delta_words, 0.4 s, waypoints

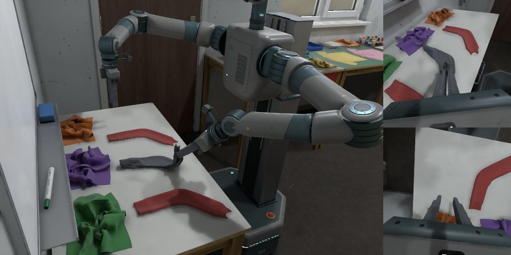R -328 585 1238, 0 100 0, 43 0 -90, 38. L -5 612 888, -62 71 34, 49 0 87, 6. Base. Camera 1469, 2 49 87, 100 -5 0

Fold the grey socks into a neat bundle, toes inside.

R right 0 L left 7 up 1 away 3 tipnear 4 ccw 1 tipright 8 close 1 B500500500
